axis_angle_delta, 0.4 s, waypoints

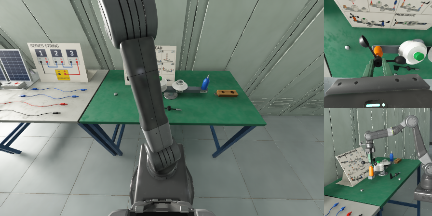R 542 171 209, 0 0 -100, 9 -100 0, 23. Base. Head 0 50. Camera -91 1 588, 64 0 -77, 0 -100 0

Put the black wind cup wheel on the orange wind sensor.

position: 0.0 0.0 -2.5; gripper: 0.0
base: 0.0 0.0 0.0
